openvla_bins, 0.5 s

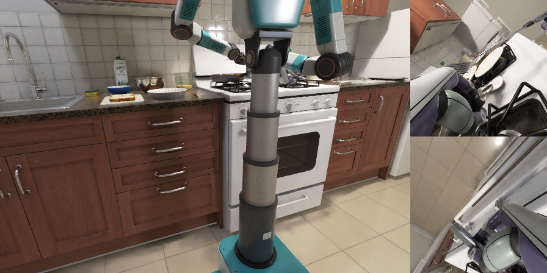R 492 -319 1117, 94 -13 33, -2 91 42, 5, tips 16 38 122, 20 59 122, 5 57 123, -13 55 119, -27 60 107. L 286 -364 1263, 29 74 60, -76 56 -33, 3, tips 15 -45 119, 21 -65 122, 4 -60 122, -13 -66 119, -27 -74 108. Camera 1075, -3 -95 -32

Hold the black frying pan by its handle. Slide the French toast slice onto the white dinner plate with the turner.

134 117 132 124 123 122 0 128 128 128 128 128 128 128 128 128 128 128 128 128 129 128 128 128 128 128 128 128 0 128 128 128 127 128 128 128 128 128 128 128 128 128 128 128
